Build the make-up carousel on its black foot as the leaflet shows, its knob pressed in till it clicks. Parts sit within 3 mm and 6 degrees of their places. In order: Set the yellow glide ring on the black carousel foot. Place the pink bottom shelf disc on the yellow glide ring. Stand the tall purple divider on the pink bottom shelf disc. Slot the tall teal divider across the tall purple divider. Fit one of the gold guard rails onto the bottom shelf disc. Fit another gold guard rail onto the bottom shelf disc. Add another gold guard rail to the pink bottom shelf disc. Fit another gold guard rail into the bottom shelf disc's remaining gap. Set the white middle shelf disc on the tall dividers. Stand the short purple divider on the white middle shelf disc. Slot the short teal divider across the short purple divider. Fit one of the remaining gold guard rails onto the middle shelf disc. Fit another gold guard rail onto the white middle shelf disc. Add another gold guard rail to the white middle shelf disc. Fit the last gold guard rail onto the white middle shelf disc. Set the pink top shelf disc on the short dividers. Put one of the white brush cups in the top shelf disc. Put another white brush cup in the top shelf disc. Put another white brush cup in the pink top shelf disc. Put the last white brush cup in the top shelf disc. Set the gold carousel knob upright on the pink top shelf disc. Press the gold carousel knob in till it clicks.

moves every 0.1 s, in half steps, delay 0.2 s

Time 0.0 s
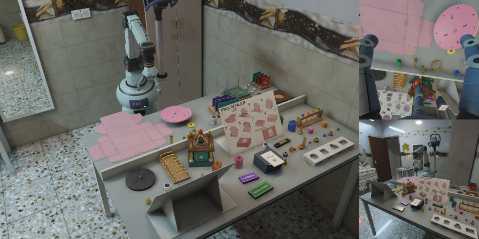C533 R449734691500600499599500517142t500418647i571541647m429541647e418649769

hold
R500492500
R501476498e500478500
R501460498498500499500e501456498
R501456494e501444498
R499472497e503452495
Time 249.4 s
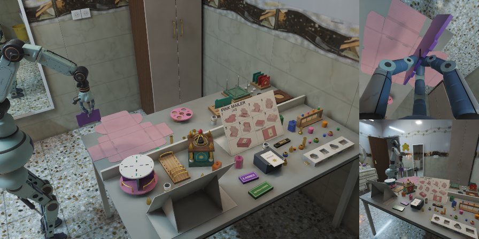C533 R357751653500600500456500590000t500490646i506505645m495505646e281648646

B511473478
B512470475
B513467472
B514466470
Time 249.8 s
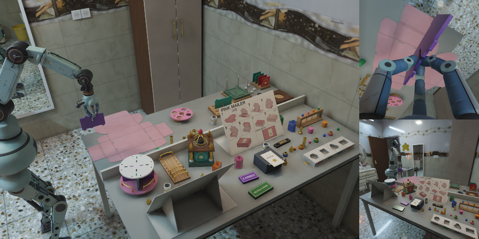C533 R367751640500600500461500592000t500490646i506505645m495505646e290648638

B515465470
B514464470
B514465470
B513468472
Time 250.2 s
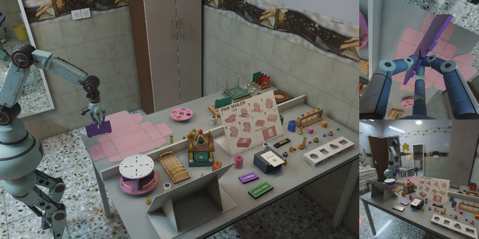C533 R380751620500600501469499595000t500490646i506505645m495505646e304648624

B512471475
B510474479
B509479482
B507484486
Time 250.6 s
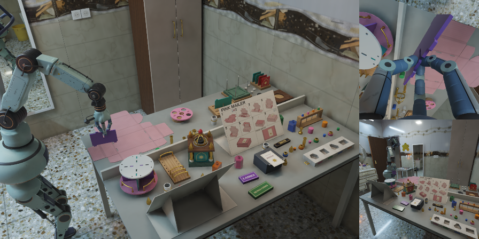C533 R391751598500600501478499597000t500490646i506505645m495505646e315648609

B505489490
Rt499522485m518485485 B502495496
hold
hold
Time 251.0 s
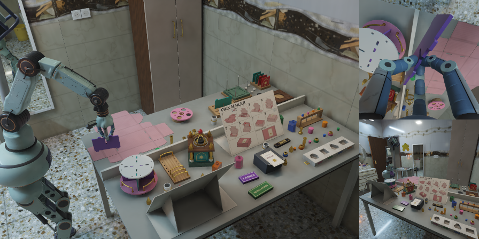C533 R396751587500600501482499598000t500490646i506505645m495505646e321648601

hold
hold
R525502484500502500500
R550504468499504502500
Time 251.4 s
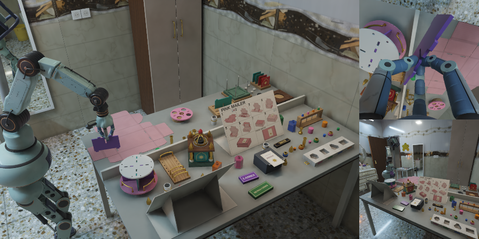C533 R396751587500600500482500598000t500490646i506505645m495505646e321648601

R575508452497508501500
R593508440497510501500
R593508440497508501500
R588508441497508501500t499522486i477486481
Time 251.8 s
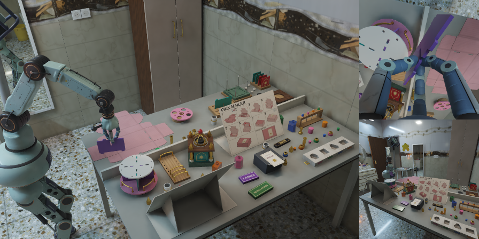C533 R406752580499600500486500599000t500490646i506505645m495505646e329654598

R575506452497508501500
R565504461498506499500t499522486i478486482
R550504468498504499500
R537502475498504499500t500520488m523485480
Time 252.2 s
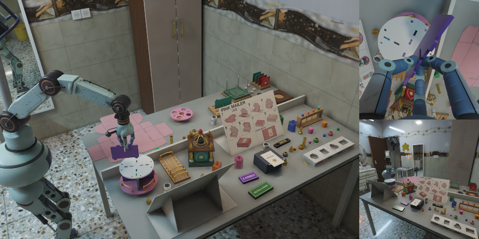C533 R425753568497600498492502600000t500490646i506505645m495505646e345672590

R520500488
R506500497
hold
Rm522485481
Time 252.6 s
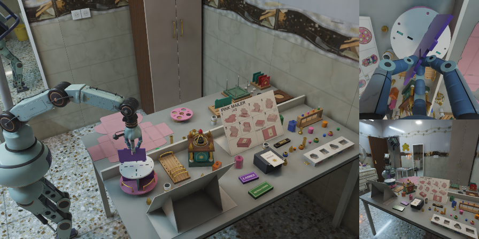C533 R434754563497600498495502600000t500490646i506505645m496505645e352684587

R502502501
R510516508498498499500
R516530513498496499500
R513530510500496500500
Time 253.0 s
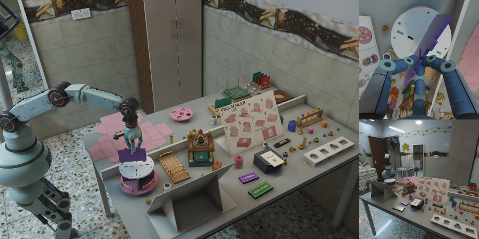C533 R434754563498600497495502600000t500490646i506505645m496505645e352684587

R507524504
R503514502
hold
hold
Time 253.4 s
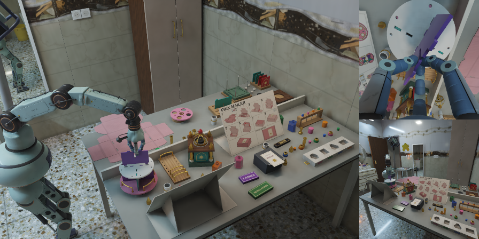C533 R437760565498600497492503600000t500490646i506505645m496505645e354688588

hold
R499502497503500499500
R497502496505500498500
hold
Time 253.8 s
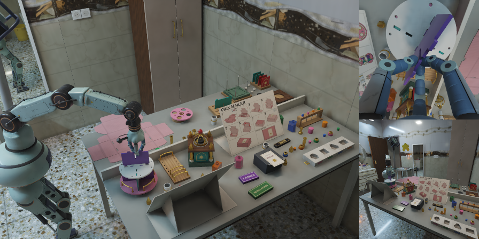C533 R437761565498600497492503600000t500490646i506505645m496505645e354688588

hold
hold
R500502500
R500506500
R500508500
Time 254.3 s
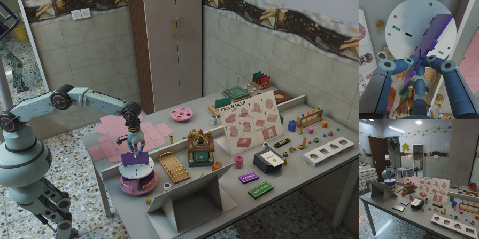C533 R437761565499600499492501600000t500490646i506505645m496505645e354688587

R500508500
R500508500
R500508500
R500506500
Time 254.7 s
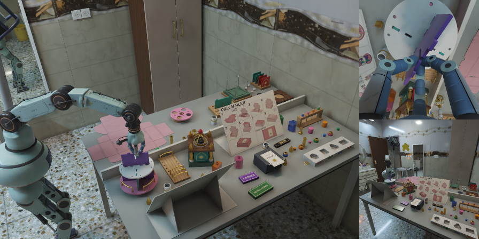C533 R437763565499600499492501600000t500490646i506505645m496505645e354688587

R500506500
R500506500
R500500500
hold
R500500500
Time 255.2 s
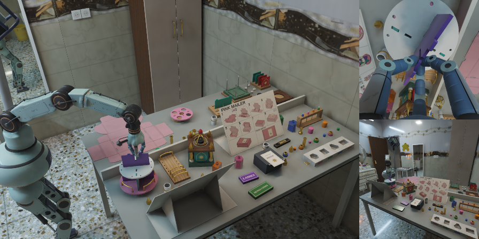C533 R437764565499600499492501600000t500490646i506505645m496505645e354688587

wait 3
Rt500516491i483489487m517488486
Rt500506497i494496496m506496496
Rt500499500i501500500m499500500
Rt500497500i502501500m498501500
Rt500495500i504502500m496502500
Rt500495499i505502500m493503500
Rt500496500i505502501m493502501
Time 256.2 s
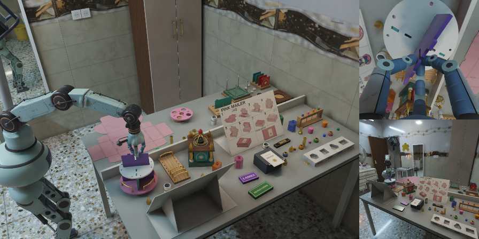C533 R436764565499600499492501600006t500486646i508506645m494506646e354688587

Rt500499500
Ri503501501m497500501
R499500502m498500500
R500500504
hold
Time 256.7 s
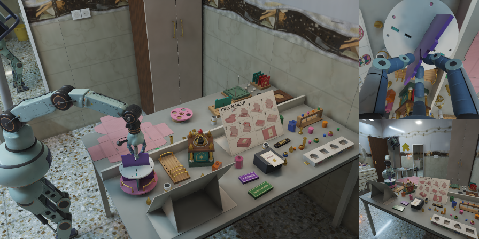C533 R437764565499600499492501600017t500483646i513508646m487508647e354688587

hold
hold
R496474500501498498500
R485448498501494498500t500499500i501501500m499501500
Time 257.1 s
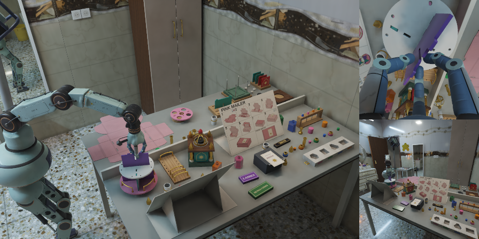C533 R436764566499600499492501600018t500483646i515509646m485508646e354688587

R453438499500486500500
R419442498500476500500m499501500
R396456497500466500500i501500500
R385476497502462501500
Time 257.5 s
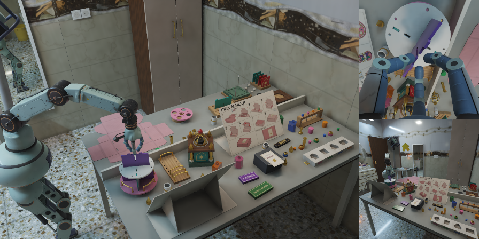C533 R432755565499600500487500599019t500482646i515509646m485509646e349679588

R392498497502466501500
R402512498502468501500
R419520498502472501500
R434524500500478500500
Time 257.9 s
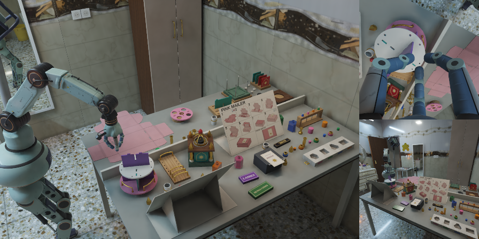C533 R408750564501600500462500592021t500482646i516509646m484509646e331657591

R448522499499484502500
R463516497499488502500
R480510498
hold
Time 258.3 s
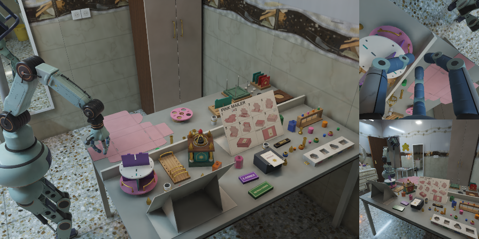C533 R393754564501600500446500584021t500482646i516509646m484509646e322650592

hold
hold
B499501502
B497505510
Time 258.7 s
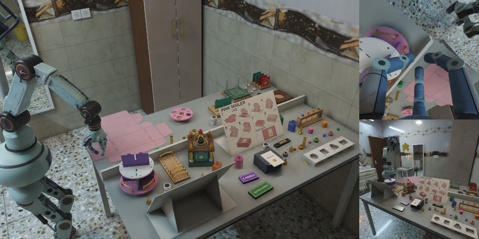C533 R390756563501600500444500583021t500482646i516509646m484509646e321649592

B494511521
B491516531
B488521541
B486525549
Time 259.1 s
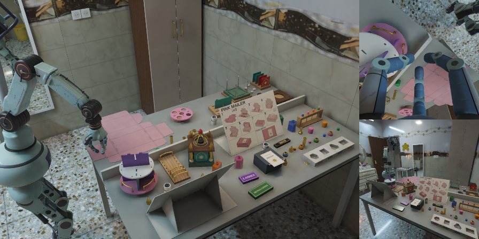C533 R390756568500600500441500581021t500482646i516509646m484509646e320649595

B483528556
B481531561
B480533565
B479534569
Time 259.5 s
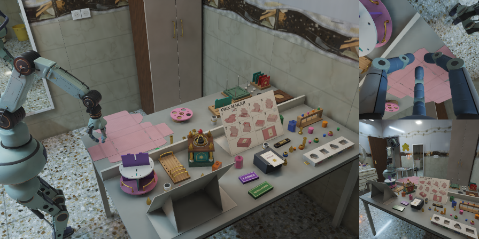C533 R385756594500600500430500571021t500482646i516509646m484509646e311649610

B479534568
B480533567
B481532564
B482529559
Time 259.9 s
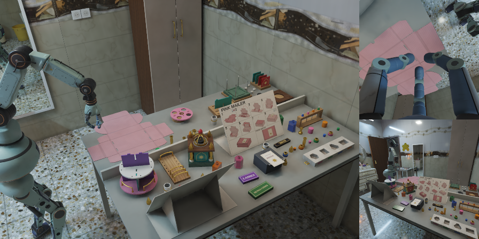C533 R371755627500600500417500556021t500482646i516509646m484509646e296649628

B484526553
B487522545
R501500498502500501500 B490518535
B493513525
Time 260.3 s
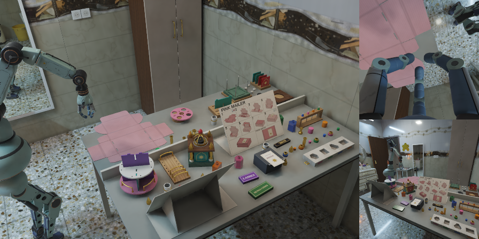C533 R353755654500600500408501539021t500482646i516509646m484509646e279649641

B496508514
R503502499
B504501500
B511502497
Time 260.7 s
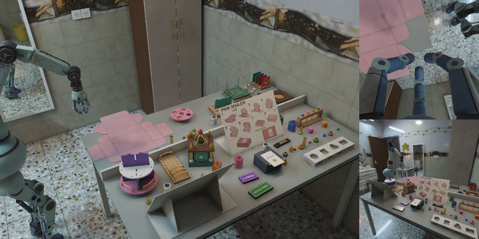C533 R343755665500600500405500532021t500482646i516509646m484509646e271649645

R503502504 B517505496
B523508494
B529510493
B535511492
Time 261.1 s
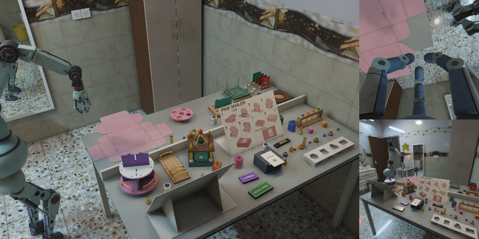C533 R345755668500600501405500532021t500482646i516509646m484509646e273649649

B540513491
B545514489
B550516488
B553517487
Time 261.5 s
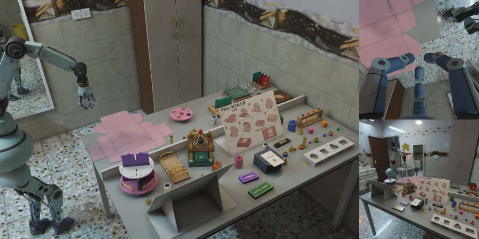C533 R350756680500600501406500535021t500482646i516509646m484509646e277649663

B556518486
B561519485
B564519485
B566520484
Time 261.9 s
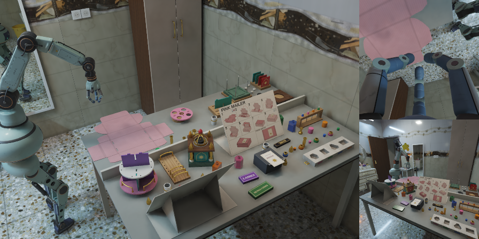C533 R359755698500600501408500538021t500482646i516509646m484509646e285649685

B568521484
B568521484
B569521483
B569521483
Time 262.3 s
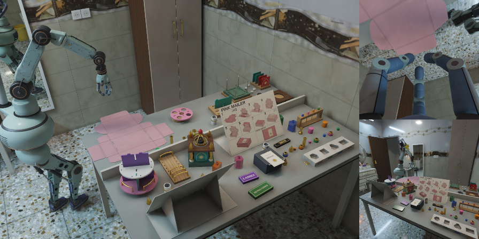C533 R371756721500600501410500543021t500482646i516509646m484509646e297649710

B566520484
B565520484
B563520485
B560519486
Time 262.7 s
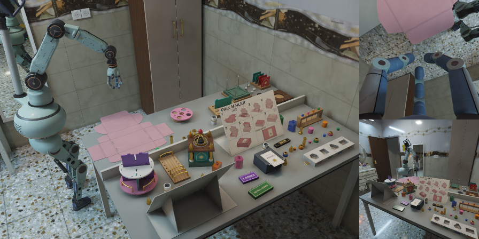C533 R385756744500600501412500547021t500482646i516509646m484509646e310649737

B557518486
B554516487
B549515488
B545514489
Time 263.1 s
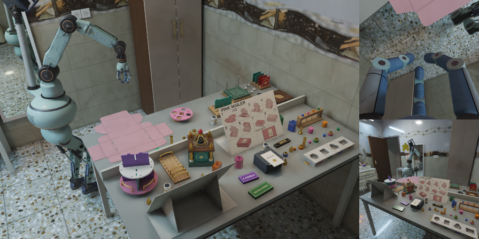C533 R398756764500600501414500551021t500482646i516509646m484509646e323649760

B541513490
B535511492
B529509493
B523508494
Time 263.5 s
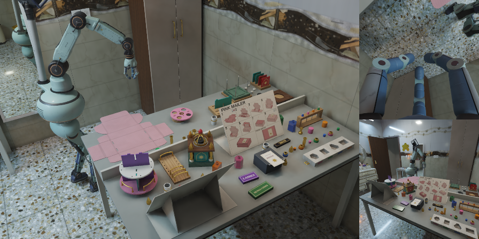C533 R408756778500600501416500554021t500482646i516509646m484509646e333649777

B517506496
B511503498
hold
hold
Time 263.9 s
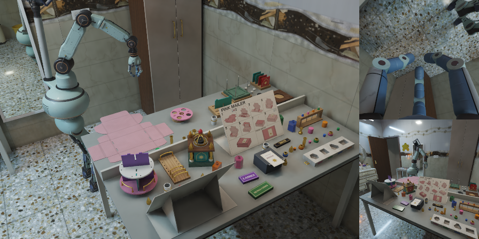C533 R414756786500600500417500556021t500482646i516509646m484509646e339649786

hold
hold
hold
hold
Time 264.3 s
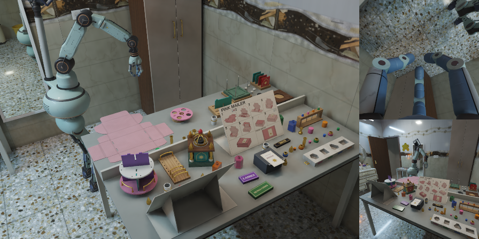C533 R414756786500600501417500556021t500482646i516509646m484509646e339649787

hold
hold
B501500499
B506499497
B513498495
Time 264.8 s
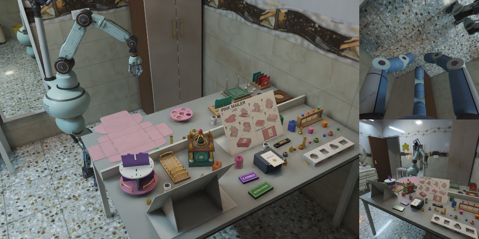C533 R414756786500600501417500556021t500482646i516509646m484509646e339649787

B520497492
B527496488
B533496485
B540495482
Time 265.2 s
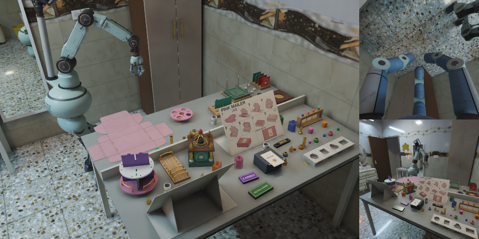C533 R419755787500600501418500557021t500482646i516509646m484509646e344649789

B546493480
B551492477
B555491475
B560491473
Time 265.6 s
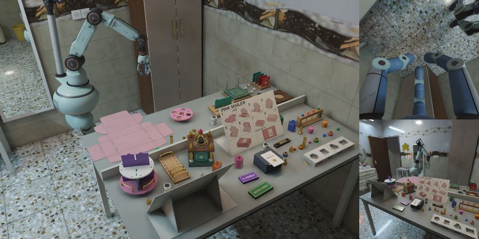C533 R433755790500600501421500561021t500482646i516509646m484509646e358649796

B563490472
B565490471
B568489470
B569489469
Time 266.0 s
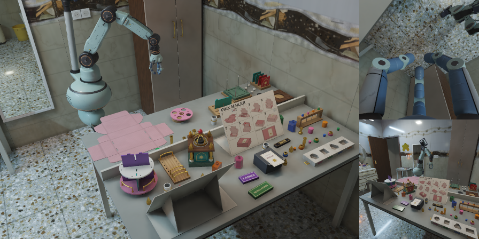C533 R455755792500600501426500568021t500482646i516509646m484509646e381649804

B570489468
B571489468
B570489469
B568489470
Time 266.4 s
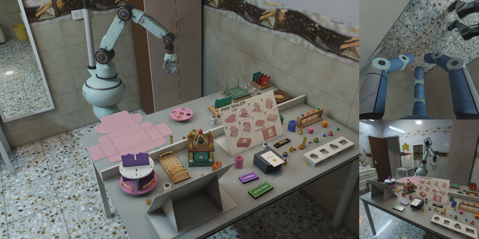C533 R482756792500600501433500574021t500482646i516509646m484509646e409649811

B566490471
B562490472
B560490473
B555492475
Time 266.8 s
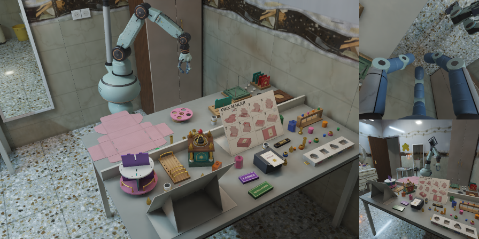C533 R509756790500600501440500580021t500482646i516509646m484509646e438649816

B550493478
B545493480
B540494482
B535495484
